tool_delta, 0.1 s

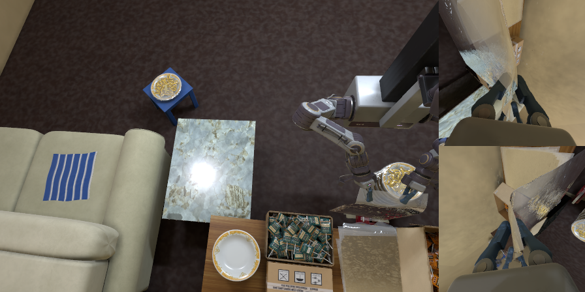R 464 1174 195, 29 60 -75, -15 80 58, 1. L 597 1177 184, -41 60 -69, -25 -80 -55, 2. Base. Camera 1987, -11 93 35, 99 12 0

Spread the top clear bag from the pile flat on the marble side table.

R502501499500500500499 L498500501500500500499 B497482495
